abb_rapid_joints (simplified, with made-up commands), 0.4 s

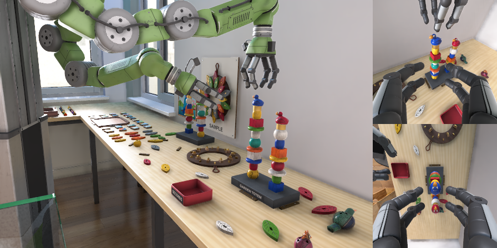R joints -20 63 27 21 123 144 120, 661 13 1122, 0 0 -100, 92 40 0, 44, tips 18 -30 146, 18 30 146, -18 30 146, -18 -30 146. L joints -31 -67 96 76 137 59 -76, 524 35 1066, 86 -11 -49, -13 -99 0, 42, tips 18 29 147, 18 -29 147, -18 -29 147, -18 29 147. Torso joints 755. Base. Camera 325 -881 1191, 10 97 -22, 99 -11 1
T_ROB_R: MoveAbsJ [-19.9,62.6,27.4,21.0,123.2,144.0,119.6], v10, fine, tool0;
T_ROB_R: g_MoveTo 44.0;
T_ROB_R: Set_thumb [18.4,-30.3,146.4];
T_ROB_R: Set_index [18.4,29.7,146.4];
T_ROB_R: Set_middle [-18.4,29.7,146.4];
T_ROB_R: Set_ring [-18.4,-29.9,146.4];
T_ROB_L: MoveAbsJ [-31.2,-66.9,96.0,76.3,137.0,58.9,-75.6], v10, fine, tool0;
T_ROB_L: g_MoveTo 42.4;
T_ROB_L: Set_thumb [18.4,29.4,146.5];
T_ROB_L: Set_index [18.4,-28.9,146.7];
T_ROB_L: Set_middle [-18.4,-28.9,146.7];
T_ROB_L: Set_ring [-18.4,28.9,146.7];
Set_torso [754.5];
Set_base [0.0,0.0,0.0];

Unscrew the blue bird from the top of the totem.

T_ROB_R: MoveAbsJ [-20.0,59.5,25.3,24.9,125.3,141.4,121.7], v80, fine, tool0;
T_ROB_R: g_MoveTo 36.2;
T_ROB_R: Set_thumb [18.4,-25.3,146.4];
T_ROB_R: Set_index [18.4,24.7,146.4];
T_ROB_R: Set_middle [-18.4,24.7,146.4];
T_ROB_R: Set_ring [-18.4,-24.9,146.4];
T_ROB_L: MoveAbsJ [-31.2,-66.9,96.0,76.2,137.0,58.9,-75.6], v10, fine, tool0;
T_ROB_L: g_MoveTo 42.9;
T_ROB_L: Set_thumb [18.4,30.1,146.7];
T_ROB_L: Set_index [18.4,-29.2,146.7];
T_ROB_L: Set_middle [-18.4,-29.2,146.7];
T_ROB_L: Set_ring [-18.4,29.2,146.7];
Set_base [0.1,0.1,0.0];
